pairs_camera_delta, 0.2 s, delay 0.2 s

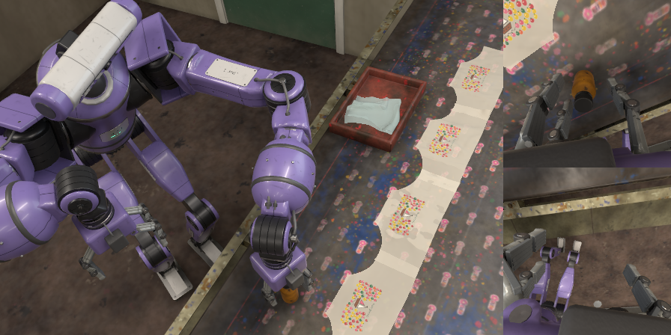R -259 187 1018, 17 60 78, -78 57 -27, 128. L 77 275 1089, 16 59 79, -78 57 -27, 70. Camera 1086, -17 -60 -78

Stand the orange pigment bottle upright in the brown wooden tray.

R: position x=+0 y=+0 z=+0 | L: position x=+0 y=+1 z=+1 rotation rx=-0.1 ry=+0.0 rz=+0.0 grip=-40
